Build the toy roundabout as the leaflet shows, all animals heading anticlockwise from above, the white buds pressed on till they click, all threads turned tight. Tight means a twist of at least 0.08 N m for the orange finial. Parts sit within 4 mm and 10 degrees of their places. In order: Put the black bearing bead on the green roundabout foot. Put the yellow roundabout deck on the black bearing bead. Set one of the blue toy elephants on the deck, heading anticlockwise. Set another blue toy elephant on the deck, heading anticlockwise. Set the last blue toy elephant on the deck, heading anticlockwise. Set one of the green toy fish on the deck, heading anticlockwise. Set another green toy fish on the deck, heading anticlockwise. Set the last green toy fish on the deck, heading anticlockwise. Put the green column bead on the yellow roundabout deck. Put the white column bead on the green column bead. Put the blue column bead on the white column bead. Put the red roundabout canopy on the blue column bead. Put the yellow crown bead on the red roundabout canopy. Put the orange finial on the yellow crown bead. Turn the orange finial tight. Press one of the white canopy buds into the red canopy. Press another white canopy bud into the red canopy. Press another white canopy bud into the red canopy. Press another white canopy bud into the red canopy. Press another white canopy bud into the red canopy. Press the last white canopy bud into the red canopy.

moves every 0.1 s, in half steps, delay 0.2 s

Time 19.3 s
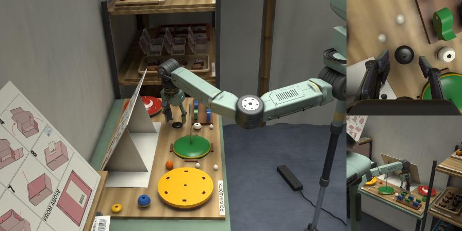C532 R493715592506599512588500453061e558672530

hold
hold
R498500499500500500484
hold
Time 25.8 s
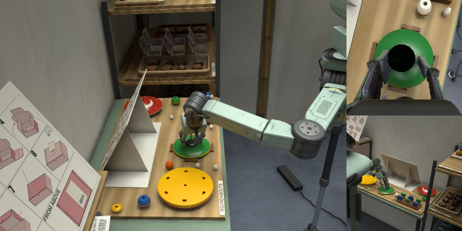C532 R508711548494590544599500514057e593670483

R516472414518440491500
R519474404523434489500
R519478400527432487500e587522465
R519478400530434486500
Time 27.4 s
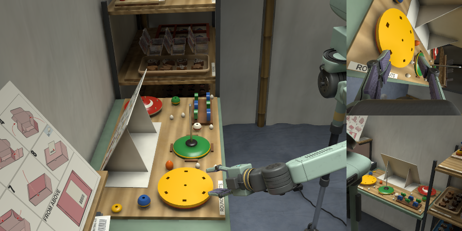C532 R523703475436550558479416550057e646652468

R503526490518488496500
R502512496508496497500
hold
hold
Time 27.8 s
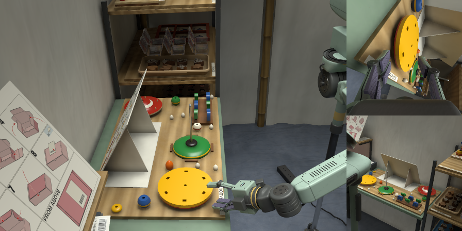C532 R524711470430542558468409527057e646654468

hold
hold
R500500500500500500466
hold
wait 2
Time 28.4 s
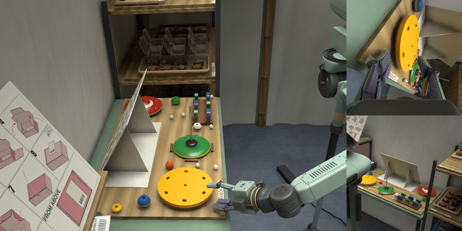C532 R524711471430542558467409527057e646654468

hold
hold
hold
hold
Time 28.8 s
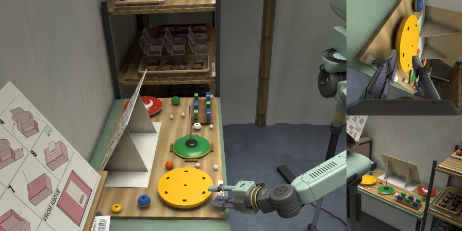C532 R524711471430542558467409527028e646654468

R496504503
R492518507e482494500
R487530512e475492501
R482528513e475496501
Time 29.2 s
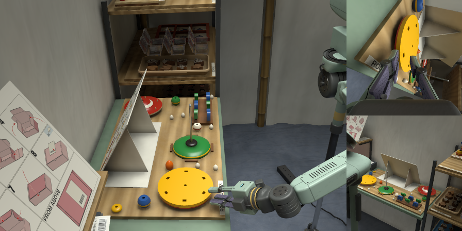C532 R524711471430542558467409527023e646654468

R482520513e475496501
R484512514
R488506510498500499500
R493500505
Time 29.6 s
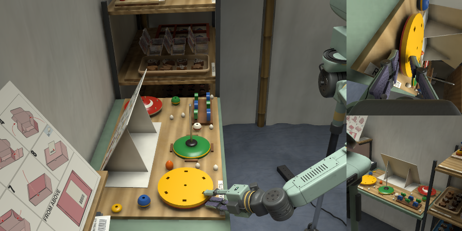C532 R520717474430542558467409527023e640653468

hold
R500500500
hold
R500500500500500500484
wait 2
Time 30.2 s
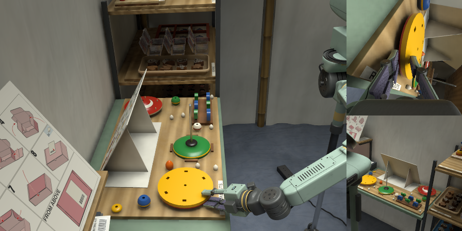C532 R519717475430543558467410527023e639653468

hold
hold
hold
R499496502504500504500
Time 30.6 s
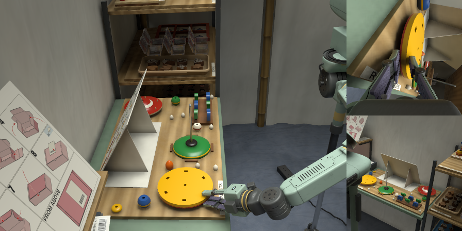C532 R519717475430543558467410527019e639653468

R499486502515500519500
R500476500522500527500
R501468498523500530500
R501460498522500527500
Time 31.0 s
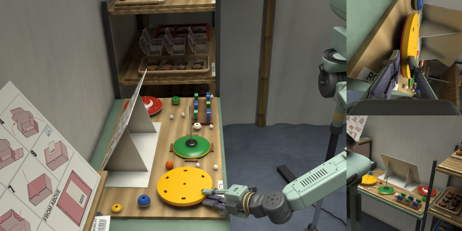C532 R519715475427531561476405520016e640658468

R502448501524500528500
R502434510521500524500
R504426527511500514500
R508418542504500506500
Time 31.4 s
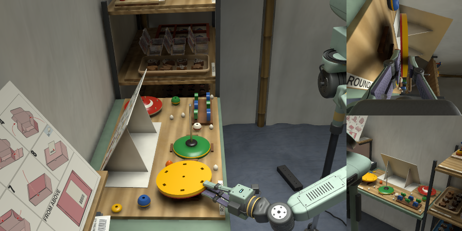C532 R519706475423506564496400504015e645670468

R510414552e534448499
R511412559
R510410561e521422504
R511412564e521414508
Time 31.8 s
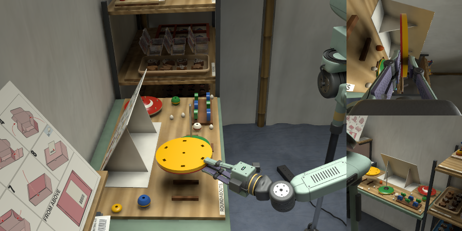C532 R520688485423501563499400501015e651664468

R512420566e520434510
R513428576
R514444588
R514464597e517480506
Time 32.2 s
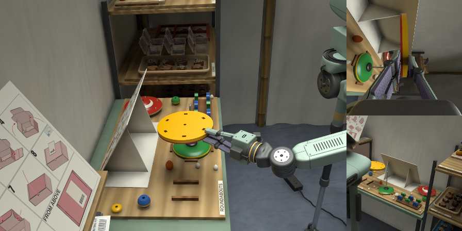C532 R522670499423502563499400501015e657647470

R517486600e512494504
R518504598e508518497
R516512589
R512516571
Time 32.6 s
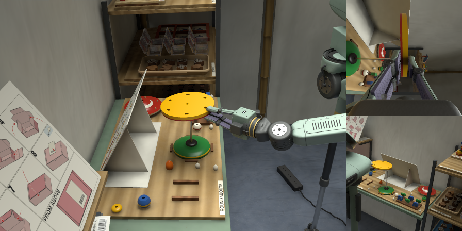C532 R526664521423501563499400501015e661642471

R508514547
R504506524502500501500
R503500513
hold
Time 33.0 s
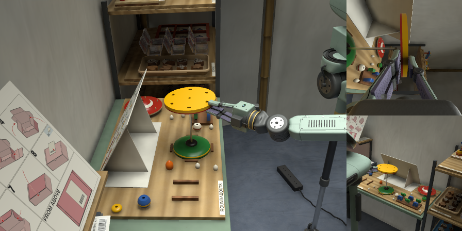C532 R528667534423501564499400501015e661649470

hold
R501500498
R501500498503500504500
hold
R497504501
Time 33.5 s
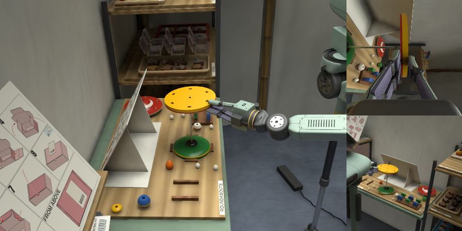C532 R528667535423501563499400501015e661649470

R497510501
R499514502
R500514500
R500512500
